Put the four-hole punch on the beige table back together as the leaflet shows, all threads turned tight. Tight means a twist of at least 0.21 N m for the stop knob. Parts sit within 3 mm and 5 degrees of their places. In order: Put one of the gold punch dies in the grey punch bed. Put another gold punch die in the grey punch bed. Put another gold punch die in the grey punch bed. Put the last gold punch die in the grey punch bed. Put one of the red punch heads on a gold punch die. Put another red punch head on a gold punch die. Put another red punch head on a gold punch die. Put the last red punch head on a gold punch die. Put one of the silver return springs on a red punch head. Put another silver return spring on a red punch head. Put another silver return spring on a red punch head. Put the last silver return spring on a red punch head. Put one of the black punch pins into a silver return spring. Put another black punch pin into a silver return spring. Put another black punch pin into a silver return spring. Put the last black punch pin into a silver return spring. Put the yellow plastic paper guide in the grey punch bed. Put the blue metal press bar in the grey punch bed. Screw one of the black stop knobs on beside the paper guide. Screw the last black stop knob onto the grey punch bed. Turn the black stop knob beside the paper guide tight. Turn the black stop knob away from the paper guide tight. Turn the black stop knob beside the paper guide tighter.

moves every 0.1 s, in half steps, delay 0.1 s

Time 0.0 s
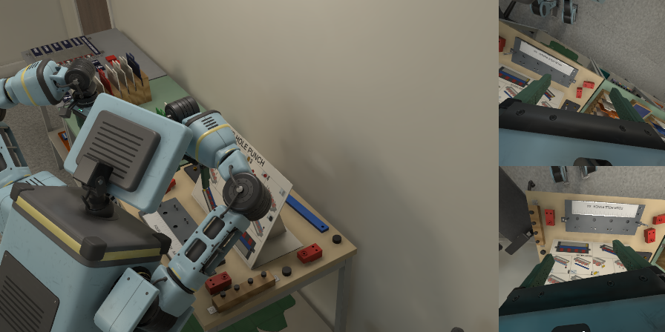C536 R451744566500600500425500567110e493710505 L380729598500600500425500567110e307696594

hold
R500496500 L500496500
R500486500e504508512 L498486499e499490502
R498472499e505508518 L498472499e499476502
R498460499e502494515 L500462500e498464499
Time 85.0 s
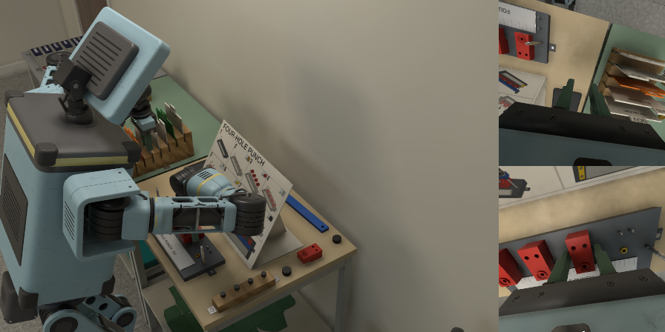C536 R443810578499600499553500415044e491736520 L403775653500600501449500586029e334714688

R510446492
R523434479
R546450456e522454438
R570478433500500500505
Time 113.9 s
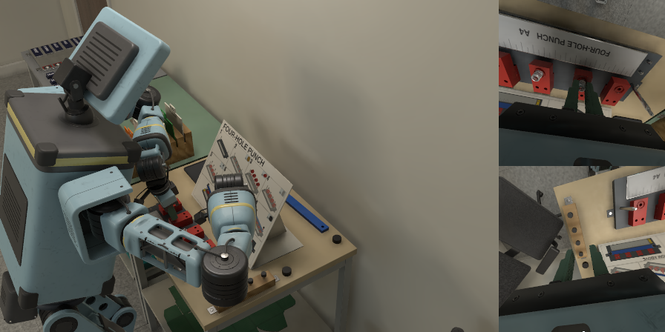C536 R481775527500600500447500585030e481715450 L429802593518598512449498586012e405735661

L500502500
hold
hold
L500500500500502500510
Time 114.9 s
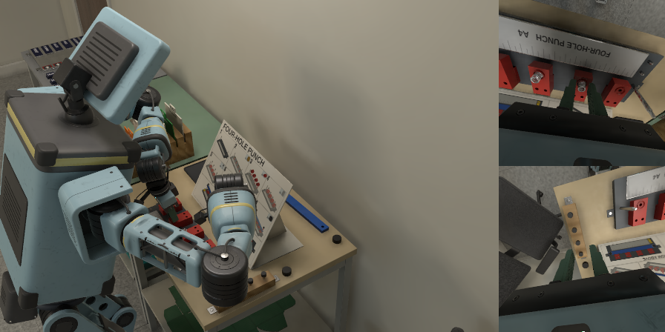C536 R481775527500600500447500585030e481715450 L429803593518598512450498586022e405736661

L500472504
L498456522498496499500
L492450547500494500500e469456542
L489466578500492500500e442458558
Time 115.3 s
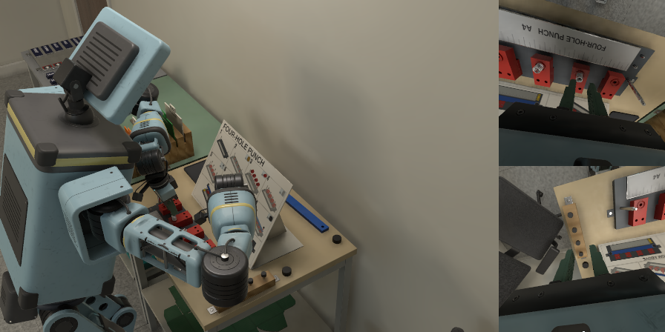C536 R481775527500600500447500585030e481715450 L428796596518598512448499585022e403732664

L487488600500490500503e414470569
L484500608500488500500e399478567
L485500611500488500500e396478557
L485500611502486501500e397478548
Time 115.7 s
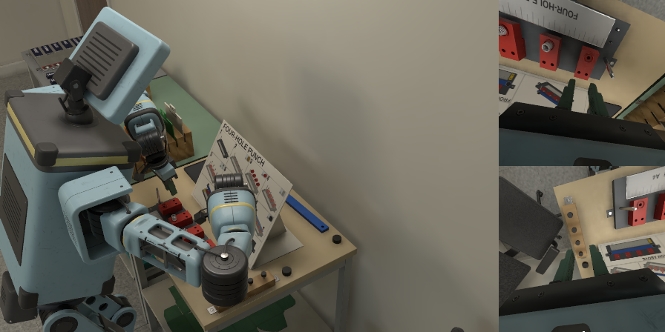C536 R481775527500600500447500585030e481715450 L426793615517598513442499582025e387725677

L485500611502486501500e399480536
L486498609500488500500e400480527
L485500611500488500500e405484520
L490500610500486500500e417486512
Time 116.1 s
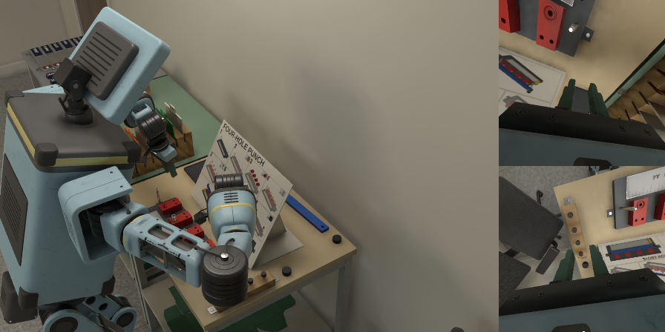C536 R481775527500600500447500585030e481715450 L423793642515598515434499575025e364720686

L500500609502486501500
L521498605502486501500
L544502596500486500500
L572498581501486498500
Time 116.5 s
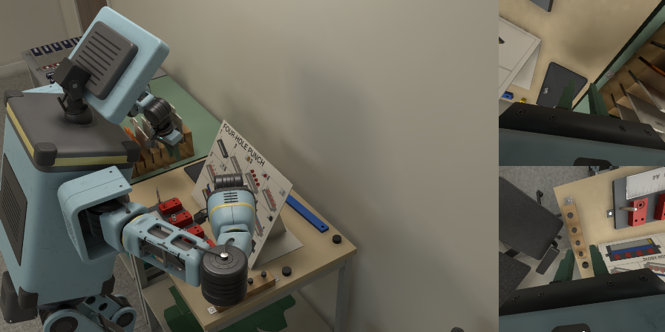C536 R480775527500600500447500585030e481715450 L425793665513598517426498568025e351718688

L590498563501486498500e570496494
L596500551500486500500e585496489
L599500545500488500500
L602498545500488500500
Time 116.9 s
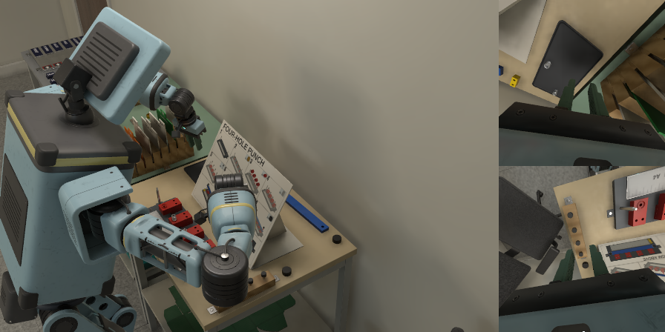C536 R481775527500600500447500585030e481715450 L444793678511598518420498560025e363718687

L599500545500488500500
L596502543501488498500
L592506541503486499500e592512454
L571530533503490499500e579520453
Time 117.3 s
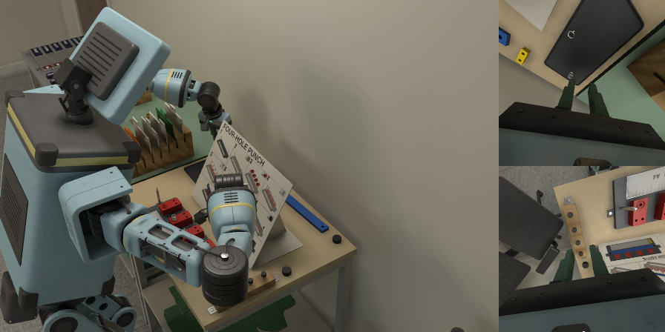C536 R481775527500600500447500585030e481715450 L465793688509598519415498552025e382721680

L548556521e559534459
L521560511500498500500
L505546503
L500522500
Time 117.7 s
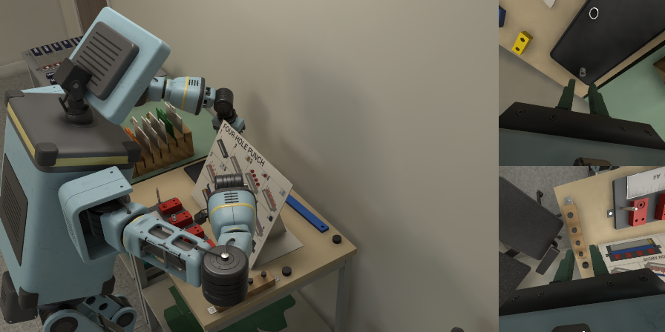C536 R481775527500600500447500585030e481715450 L474803692508598519413498549025e396727671

L498510499
hold
hold
L500500500
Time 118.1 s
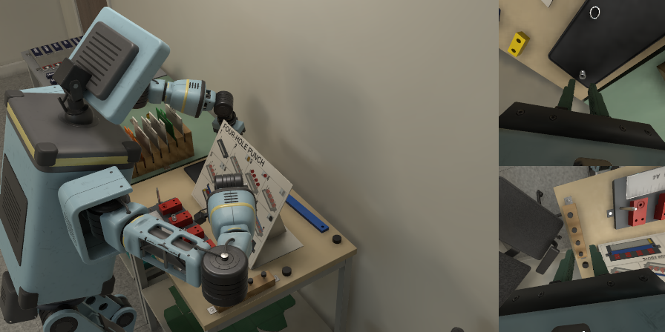C536 R481775527500600500447500585030e481715450 L474805692508598520413498549025e396728671

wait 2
L500508500
L500520500
L500532500
L502538501
L500534500
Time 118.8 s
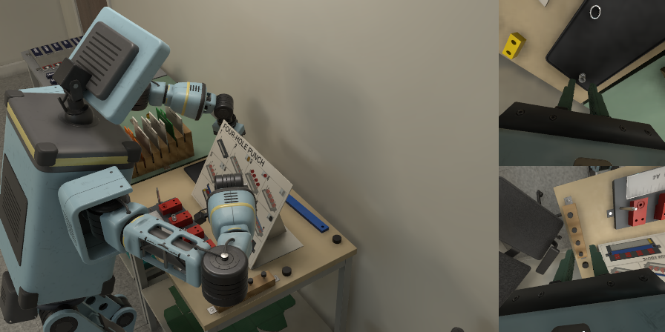C536 R481775527500600500447500585030e481715450 L474808692508598520413498549025e397731670

L500524500
L500512500
hold
hold
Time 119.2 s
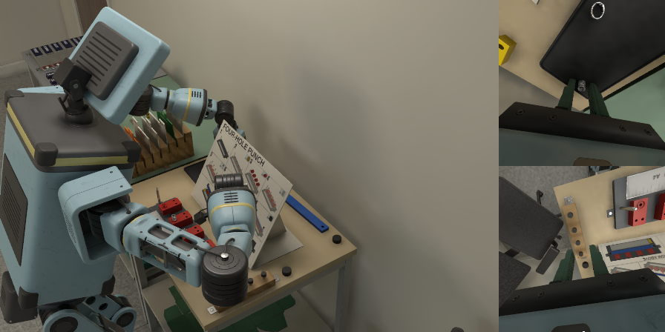C536 R481775527500600500447500585030e481715450 L474814692508598520413498549025e398734668

L500500500500500500474
hold
hold
hold
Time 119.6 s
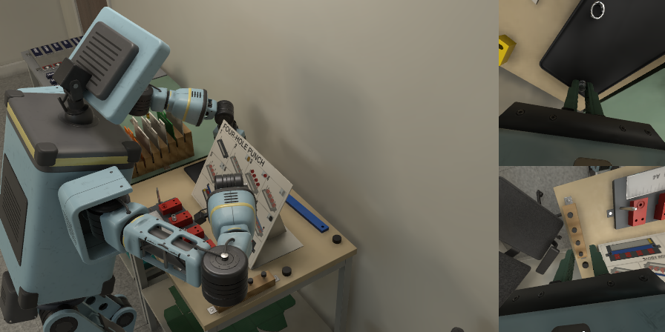C536 R481775527500600500447500585030e481715450 L474814692509598520413498549013e398734668

hold
hold
L500486500
L499470502
L487452513501502498500
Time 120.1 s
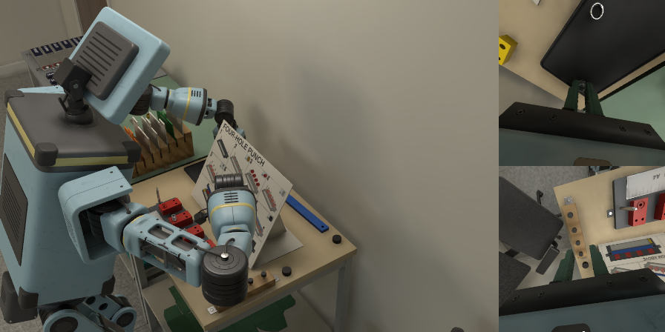C536 R481775527500600500447500585030e481715450 L474812692509598520413498549012e398734668

L467448519500506500500e456462541
L441458508500510500500e430460551
L418476484500512500500e409470554
L406484465500514500500e401476549
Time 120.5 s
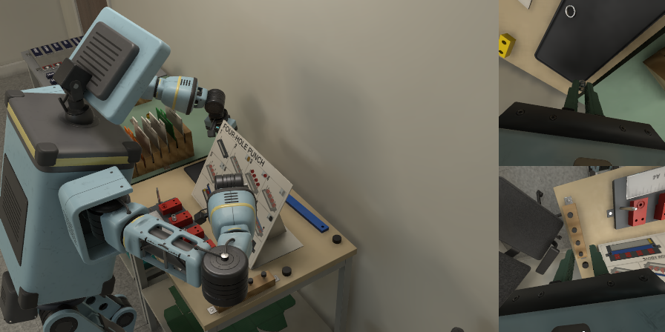C536 R481775527500600500447500585030e481715450 L465803694510597520416498554012e389726676

L404490449499514502500e406482538
L407488442499514502500e411482529
L407488442499514502500e415486522
L405490441499514502500e417488516
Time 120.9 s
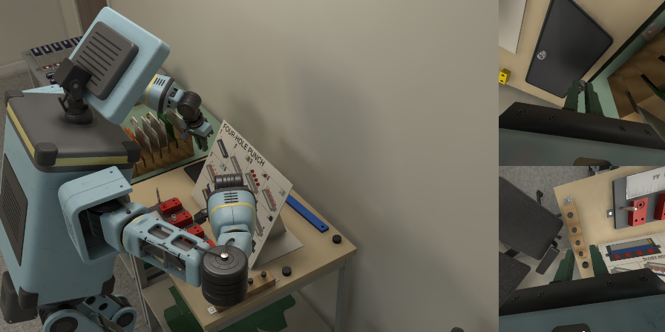C536 R481775527500600500447500585030e481715450 L445800683512597519422498562012e368722685

L409488438500514500500e420490511
L417488429500514500500e435492506
L428490419499514502500
L448488406499516502500
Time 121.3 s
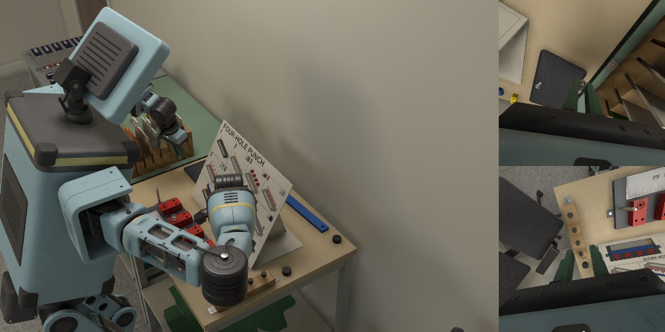C536 R480775527500600500447500585030e481715450 L427798671514597517428498569012e351719688

L466488396499516502500
L484488391499514502500
L495490388500514500500e567506495
L500490387500514500500
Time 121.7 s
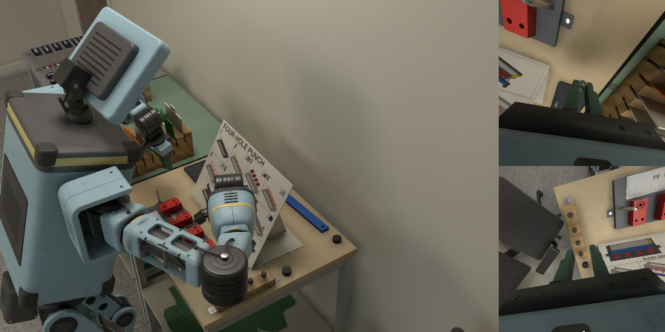C536 R481775527500600500447500585030e481715450 L419795650515598515436498577012e352721688

L502488388497514501500
L505488390497514501500
L508492394500514500500e608516464
L502514409500512500500e594524460
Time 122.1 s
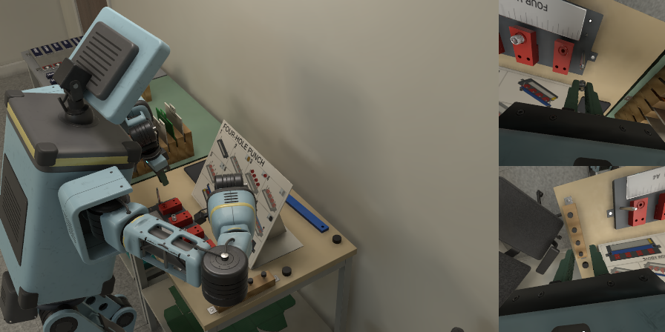C536 R481775527500600500447500585030e481715450 L419792623517598513445499584012e371724684

L496538431499508502500
L493544462
L497534489
L500520500
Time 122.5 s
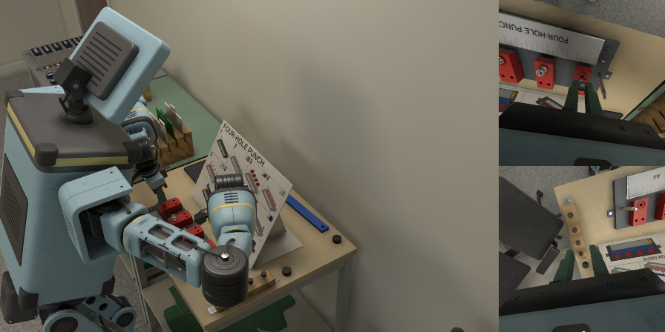C536 R481775527500600500447500585030e481715450 L418799610517598512449499586012e386730677

hold
hold
L500500500
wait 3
L500504500
L500510500
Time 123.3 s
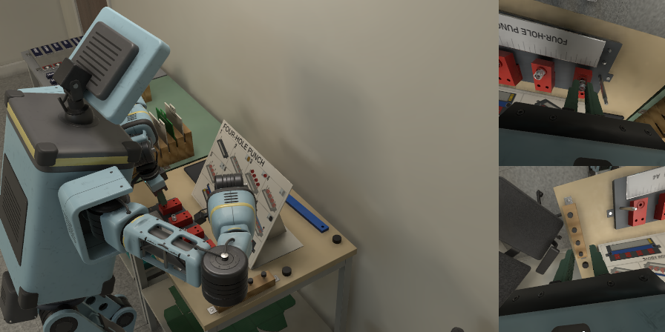C536 R481775527500600500447500585030e481715450 L418801610518598512449499586012e386732676

L500512500
L500512500
hold
hold
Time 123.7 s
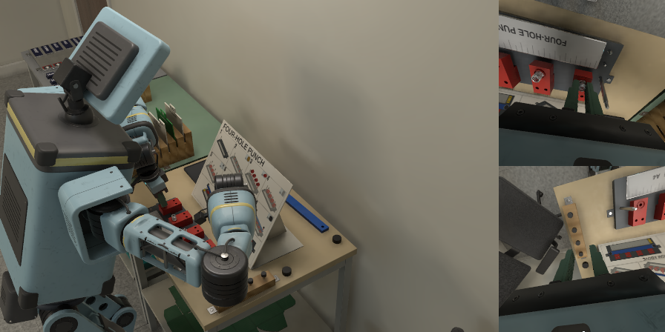C536 R481775527500600500447500585030e481715450 L418803610518598512449499586012e386734676

L500500500
hold
L500500500500500500510
hold
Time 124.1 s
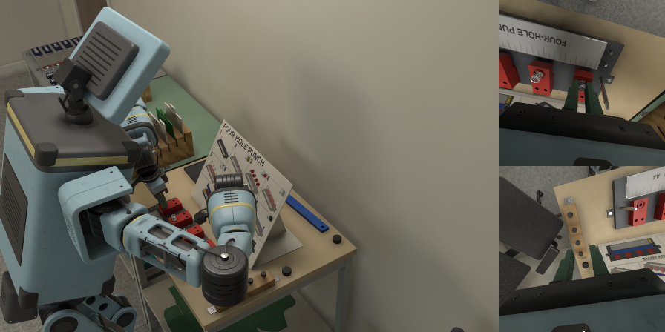C536 R481775527500600500447500585030e481715450 L419803610518598512449499586012e386734676

hold
hold
hold
hold
hold
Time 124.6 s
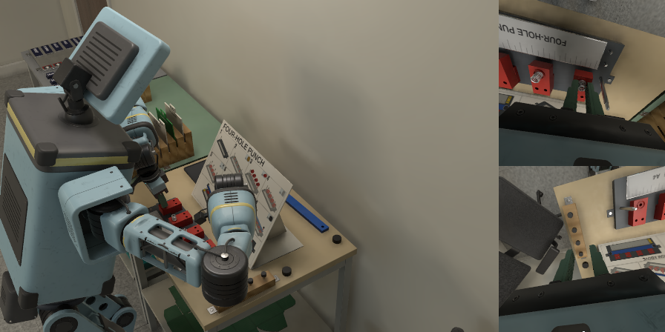C536 R481775527500600500447500585030e481715450 L419803610518598512449499586015e386734676

hold
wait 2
L500488500
L502470501
L511444512e499458509
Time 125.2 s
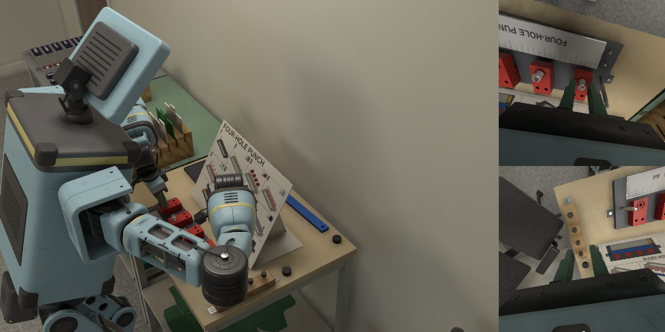C536 R481775527500600500447500585030e481715450 L418801610518598512449499586022e386733676

L519428526e488440519
L511440559498500503500e445442534
L495466587495500508503e406456545
L495486606494500510500e395470540
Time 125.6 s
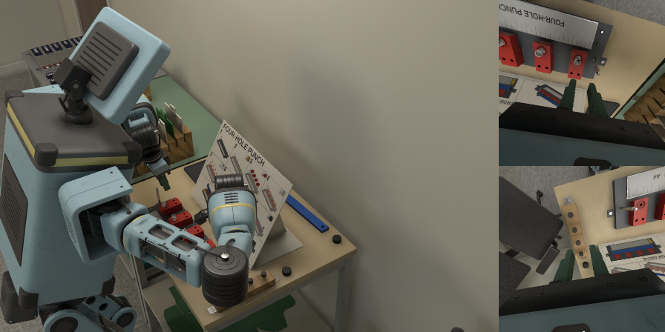C536 R481775526500600500447500585030e481715450 L421789619516598511449498586024e381723681

L505500609494500510500e408480527
L513504607495500508500
L519504606495500508500
L530508603495500508500
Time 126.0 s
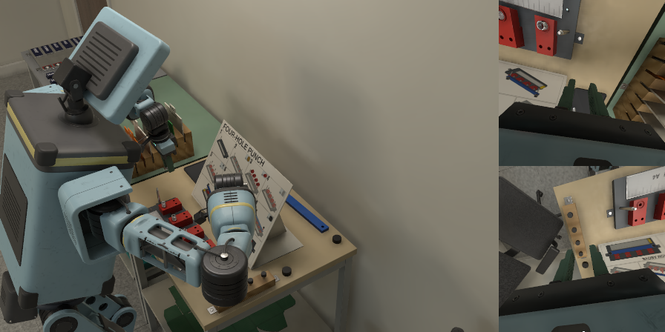C536 R481775527500600500447500585030e481715450 L422788640509599507449499586025e361718687

L547506598495500508500
L563506584495500511500e538496496
L576506574495500511500e563496490
L587506564495500508500e579502483
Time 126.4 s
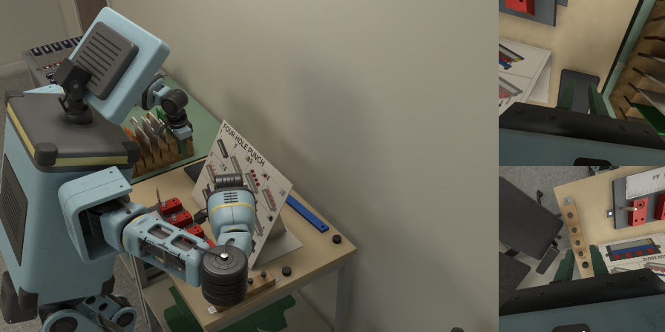C536 R480775527500600500447500585030e481715450 L433790662500600502449499586025e361717687

L590504559495500508500e586506476
L586506554496500510500e588510468
L584506550497500508500e590512462
L573506541496500507500e583514458
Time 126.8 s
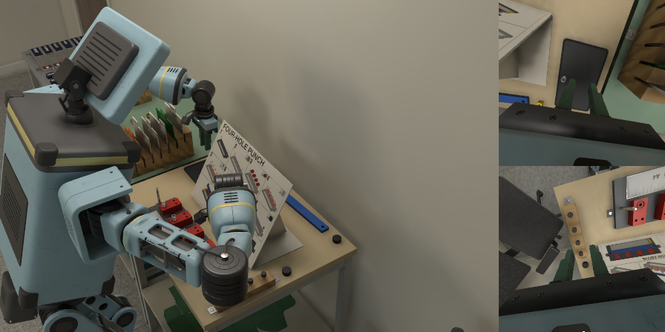C536 R481775527500600500447500585030e481715450 L452791675493600498449498586025e379718682

L560506533497500505500
L551504527499500506500
L545508519497500508500
L523506474496500510500
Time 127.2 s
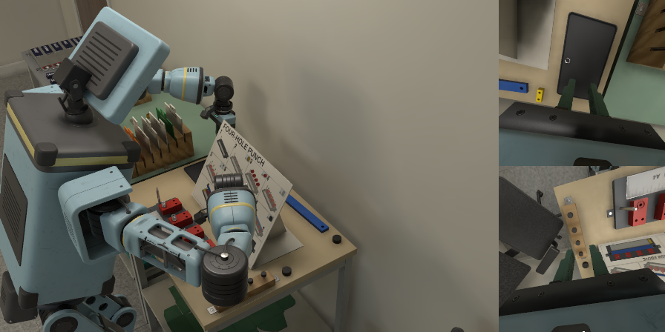C536 R480775527500600500447500585030e481715450 L465792681487599495449498586025e396722672

L492512429496498510500
L479534428497498508500
L480558452497500505500
L490560478e501524494
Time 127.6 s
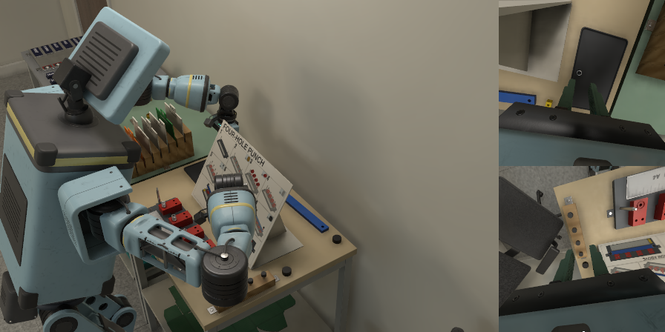C536 R480775527500600500447500585030e481715450 L464797670481598492449497586025e400724669

L498542492
L500518500
hold
hold
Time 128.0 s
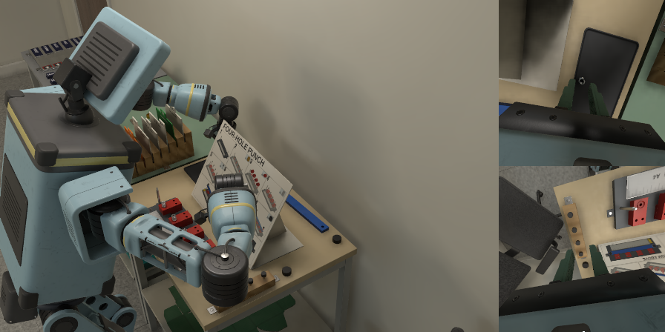C536 R481775527500600500447500585030e481715450 L464805668481598491449498586025e400729667

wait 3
L500500500
hold
hold
L500510500
L500520500
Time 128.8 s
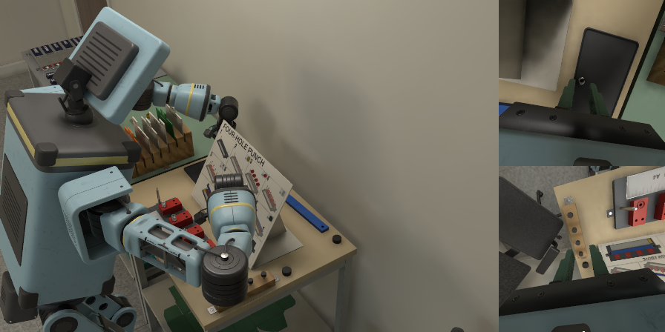C536 R481775527500600500447500585030e481715450 L464805668481598491449498586025e400729667

L500532500
L501536503
L499534502
L499524502
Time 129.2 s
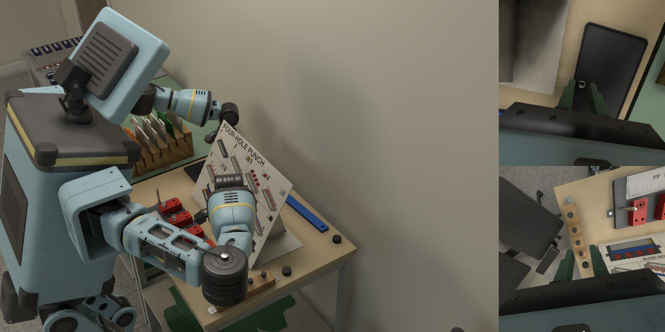C536 R481775527500600500447500585030e481715450 L464811668481598491449498586025e401732665

L500514500
hold
hold
L500498500500498500474
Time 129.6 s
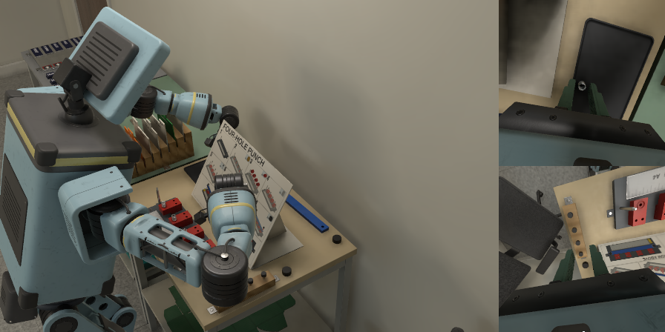C536 R481775527500600500447500585030e481715450 L464814668481598491449498586025e402734664

hold
hold
hold
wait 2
L500488500
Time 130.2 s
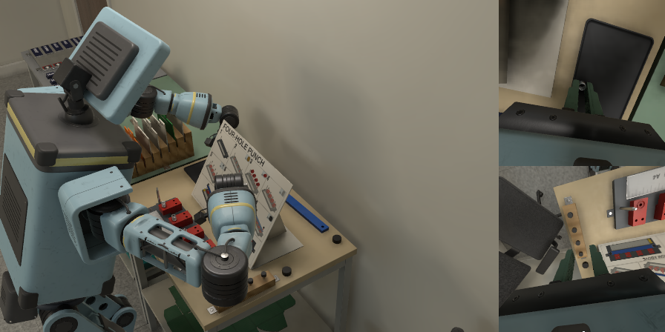C536 R481775527500600500447500585030e481715450 L464814668481598491449498586012e402734665

L496474500
L471468498
L438468497500500500500
L412472494e411466567
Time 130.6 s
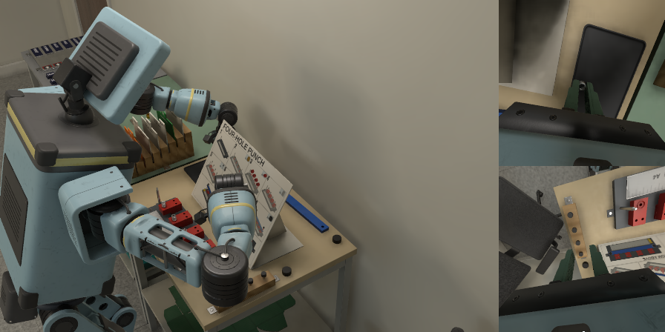C536 R481775527500600500447500585030e481715450 L463811668481598491449498586012e398732668

L397478492e402468562
L389484492e399476552
L390484490e399480541
L396482477500500500500e405482530
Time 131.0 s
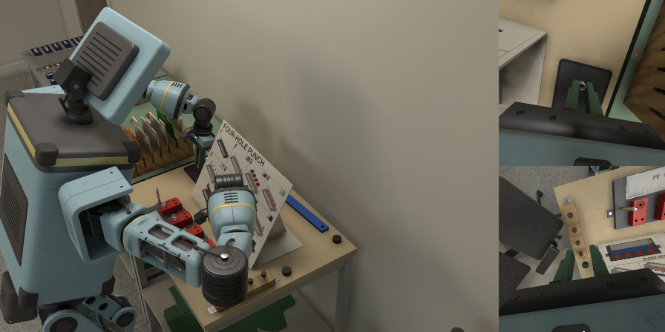C536 R481775527500600500447500585030e481715450 L440805667482598492449498586012e378725682

L408478459e421484521
L440478430e461492509
L477478408e504496500
L510480398e543498492
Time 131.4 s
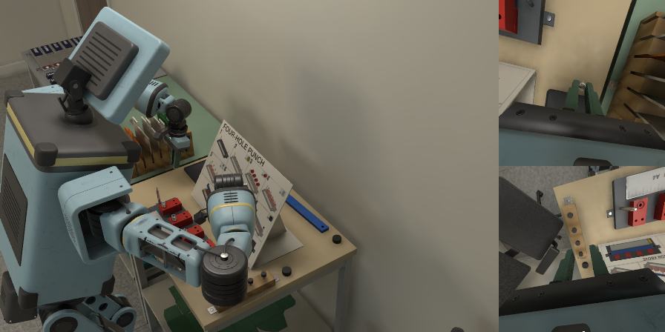C536 R480775527500600500447500585030e481715450 L422801658482598492449498586012e362722687

L527484397e564502484
L534482396e575502478
L533484395497500501500e579504472
L534484396
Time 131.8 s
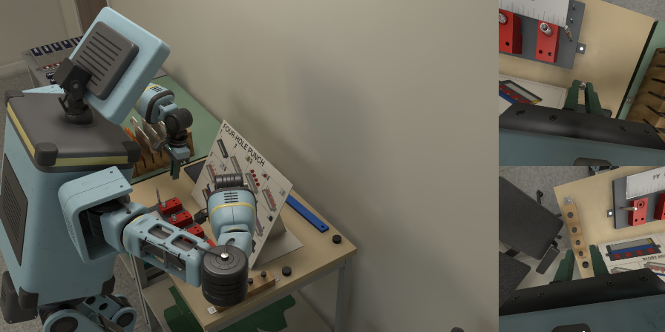C536 R481775527500600500447500585030e481715450 L426797636482598492449498586012e374722683

L536482397
L533486398
L533484398
L534484396e579498441
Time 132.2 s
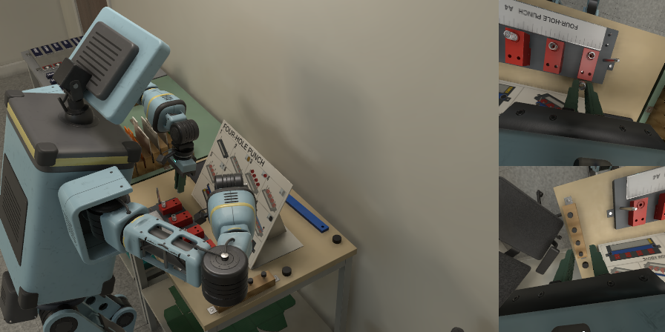C536 R481775527500600500447500585030e481715450 L432794616482598491449498586012e392723675

L534482396e578496436
L536482397e574498431
L535484399e568502425
L533482398e562498421
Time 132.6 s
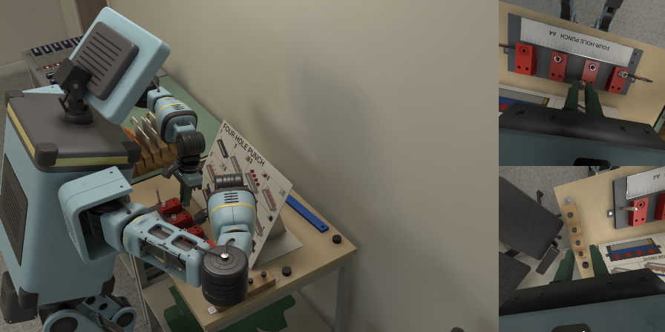C536 R481775527500600500447500585030e481715450 L440790591482598491449498586012e408723661

L534486396e558500416
L533498398e551506411
L531514406e542514413
L524542432498502499500e525526433
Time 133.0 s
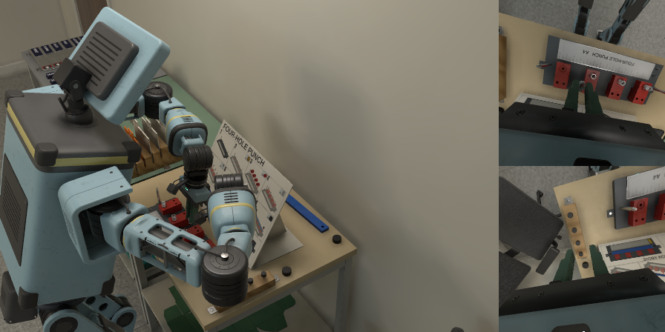C536 R481775527500600500447500585030e481715450 L447787569482598491449498586012e421724642

L513568464
L506558487498500499500
L501540498
L500518500
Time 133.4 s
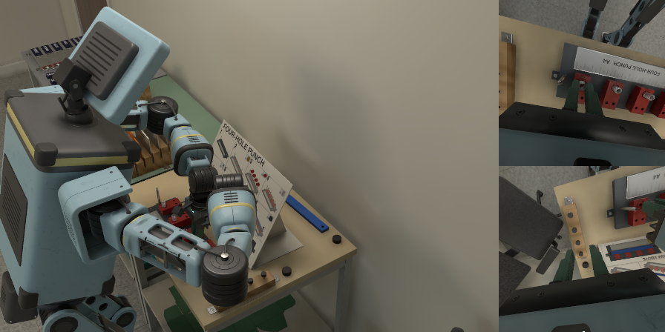C536 R481775527500600500447500585030e481715450 L450797559482598491449499586012e424730631

hold
L500500500
hold
hold
hold
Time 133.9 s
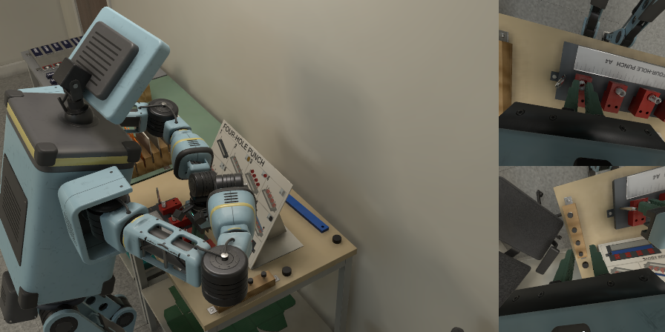C536 R481775527500600500447500585030e481715450 L450800559483598491449499586012e424732631

hold
L500506504
L499512506
L500514504
L501512503
L500508500
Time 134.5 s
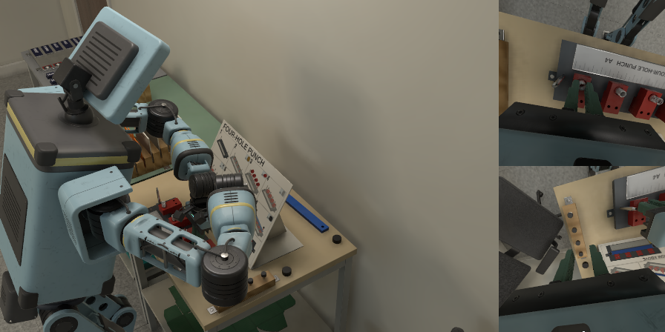C536 R481775527500600500447500585030e481715450 L450802559483598491449499586012e424733632

hold
hold
hold
L500500500502500501510
hold
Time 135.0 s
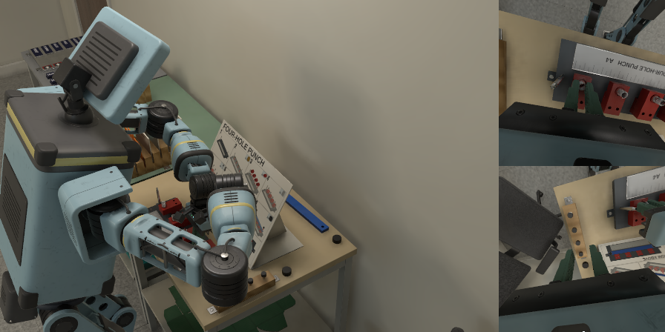C536 R481775527500600500447500585030e481715450 L450803560483598491449499586012e423733631

hold
hold
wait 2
R501508491500500500497 L500488500
R500520481 L499474502
